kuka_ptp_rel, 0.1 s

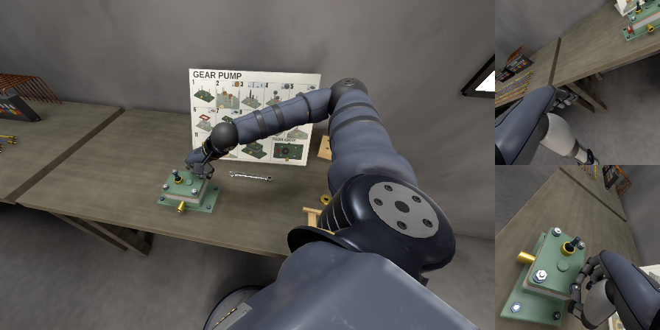R joints 92 61 -106 123 54 -51 52, 491 -184 945, 0 0 -100, 91 41 0, 2, tips 18 34 107, 19 58 108, 7 44 67, -10 40 60, -21 39 54. L joints 82 101 -67 121 105 -65 -10, 400 399 1094, 0 0 -100, -87 50 0, 96, tips 15 12 123, 21 -106 124, 4 -106 125, -13 -107 122, -28 -104 102. Torso joints 708. Base. Head -42 48. Camera 108 -53 1418, 50 -45 -74, -67 -74 0

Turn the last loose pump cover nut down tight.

R: PTP_REL {A1 0.04, A2 -0.22, A3 0.07, A4 0.04, A5 -0.10, A6 -0.60, A7 0.59}
R: GRIP(0.0)
R: SET_middle({middle_x 0.0, middle_y 0.0, middle_z -1.5})
R: SET_little({little_x -0.2, little_y 0.7, little_z -1.1})
